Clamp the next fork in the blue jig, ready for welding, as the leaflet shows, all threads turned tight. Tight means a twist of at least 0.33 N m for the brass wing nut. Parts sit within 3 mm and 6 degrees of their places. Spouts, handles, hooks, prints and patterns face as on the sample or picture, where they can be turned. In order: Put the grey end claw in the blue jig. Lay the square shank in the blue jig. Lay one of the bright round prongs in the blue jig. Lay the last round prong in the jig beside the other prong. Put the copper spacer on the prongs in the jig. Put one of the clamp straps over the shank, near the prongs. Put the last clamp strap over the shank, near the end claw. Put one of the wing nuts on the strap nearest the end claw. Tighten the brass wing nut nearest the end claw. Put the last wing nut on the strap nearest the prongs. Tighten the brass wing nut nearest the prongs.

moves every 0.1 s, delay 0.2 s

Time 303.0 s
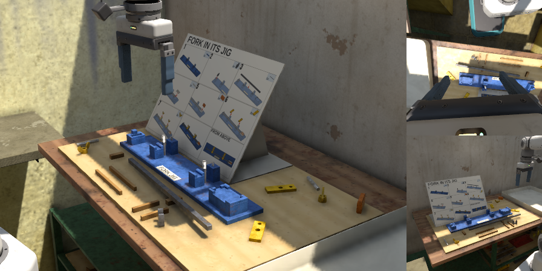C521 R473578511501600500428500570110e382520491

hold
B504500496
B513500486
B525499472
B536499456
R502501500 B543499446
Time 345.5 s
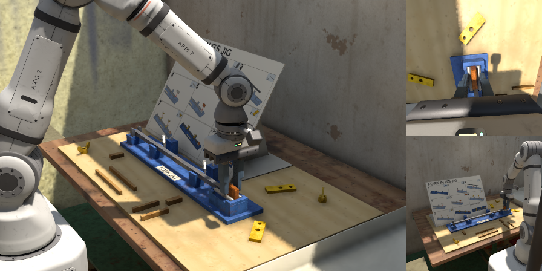C521 R515642527500600500416500445024e442528514

R506477489500511500500
R512479479500522500500
R518492470500532500500
R521506465500537500500
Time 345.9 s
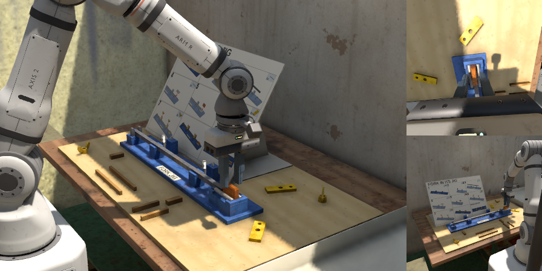C521 R516635524500600500411500454034e439526513

R522515464500538500500
R520516466499536500500
R515516475499527499500
R509515485499517499500
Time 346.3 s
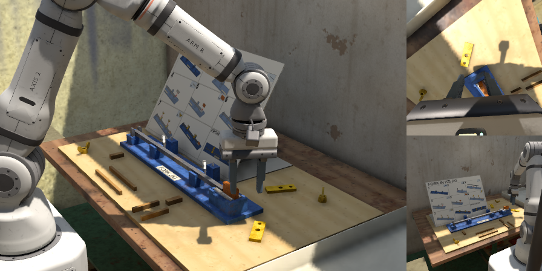C521 R525637511500600501400500503044e448530508

R504509494500507500500
R501503498500502500500
hold
hold
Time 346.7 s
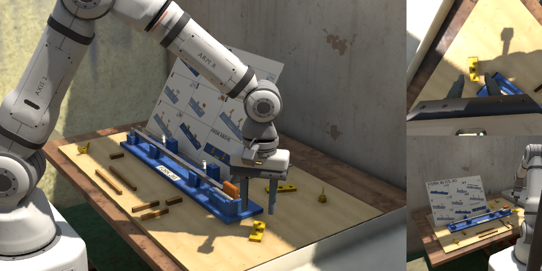C521 R528642505500600500403500524044e451532507

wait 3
R500500500
hold
hold
R500507501
R500515501
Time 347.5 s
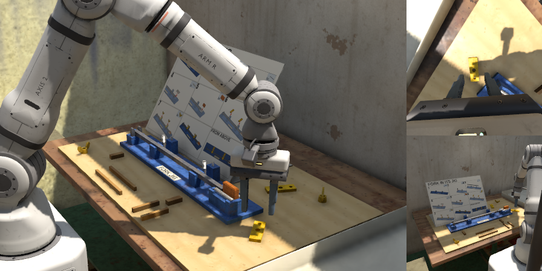C521 R528642505500600500403500524044e451532507

R500522500
R501523500
R500521500
R500517500
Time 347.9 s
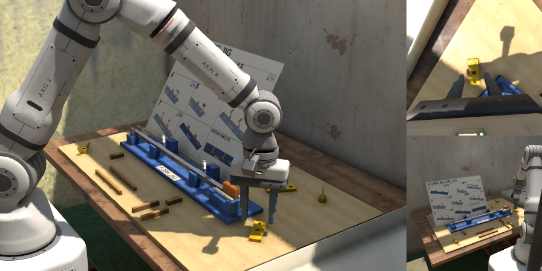C521 R528650505500600500403500524044e455534507

R500510500
hold
hold
R500499500500500500460
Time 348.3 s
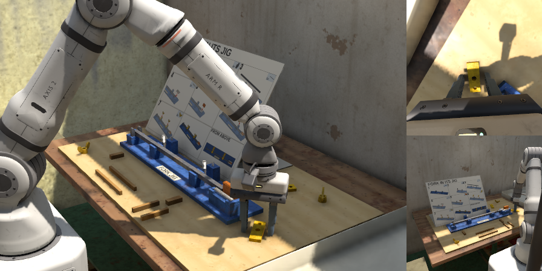C521 R528654505500600500403500524044e458536507

R500500500500500500460
R500500500500500500460
R499500500500500500465
hold
hold
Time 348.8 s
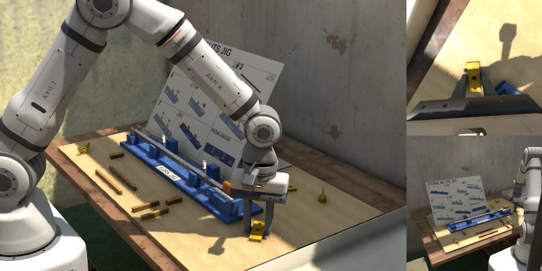C521 R528654505500600500403500524024e458536507

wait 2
R500492500
R501483500
R500468500
R499457502500501500500
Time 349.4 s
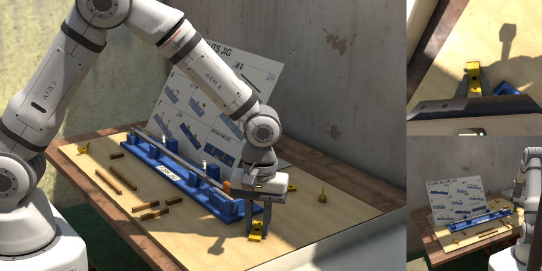C521 R528653505500600500403500524024e456535507

R494453512500505500500
R488459524500509500500
R481474537500514500500
R477487544500518500500
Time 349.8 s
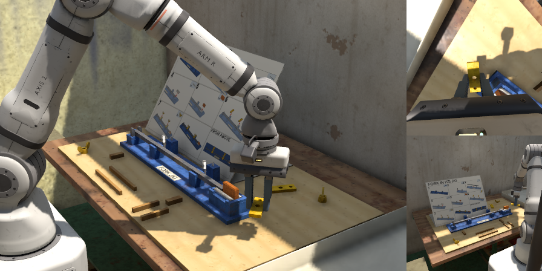C521 R527636508500600500404500528024e446529509

R475496549500520501500
R475498550500520501500
R474499549500520500500
R474498549501520500500
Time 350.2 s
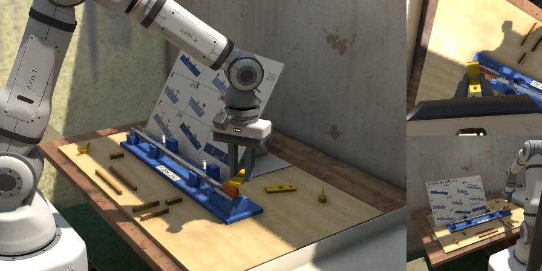C521 R517631526500600499414500551024e438526514

R474498549501519500500
R476500548500519500500
R479503542500517500500
R483506534501514500500
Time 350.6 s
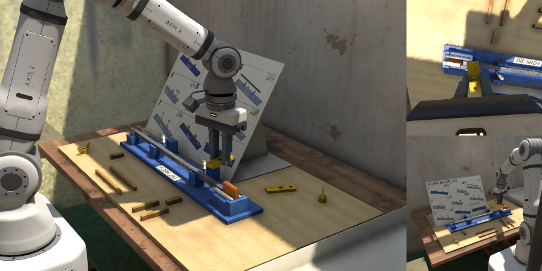C521 R507631546500600500431501572024e432524519

R489510521501509500500
R494513511
R498509504
hold
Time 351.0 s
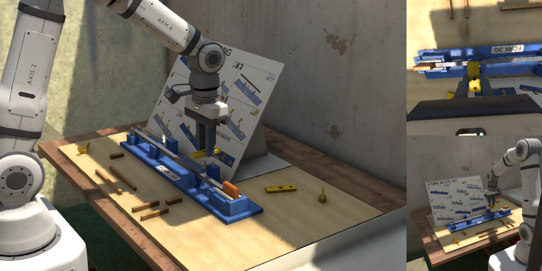C521 R500634558500600500444500583024e432525522

hold
R500499499500501500500
hold
hold
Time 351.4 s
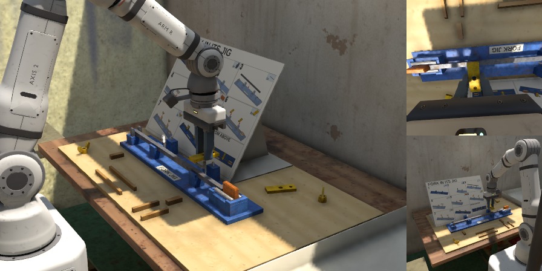C521 R500635558500600500445500583024e432525523

R500504500
R499508500
R499512500
R500512500
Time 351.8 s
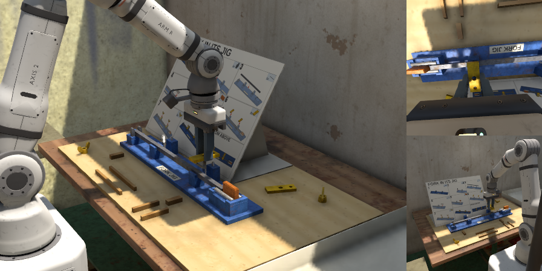C521 R500637558500600500445500584024e433525523

R500512500
R500510500
R500506500
hold
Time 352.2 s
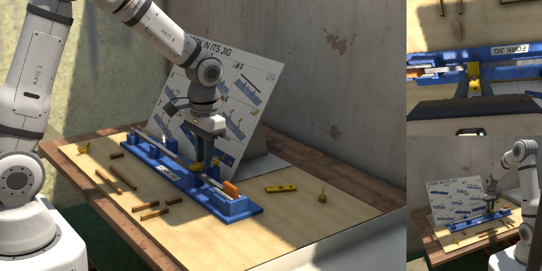C521 R500642558500600500445500584024e435526524

hold
R500501500500500500512
hold
hold
hold
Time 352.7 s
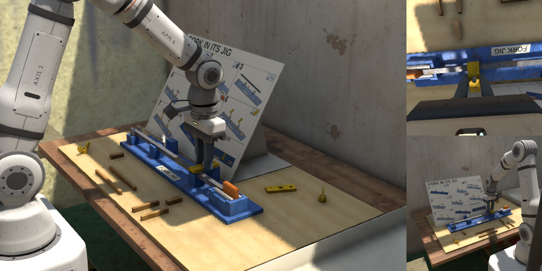C521 R500642558500600500445500584028e436527525

R500496500
R500489500
R504480498500501500500
R513473494500503500500
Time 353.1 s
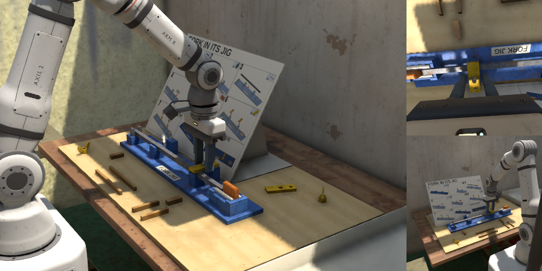C521 R500642559500600500445500584036e435526524

R525477488500506500508
R538491483500510500500
R546505482500512500500
R551510485500513500500
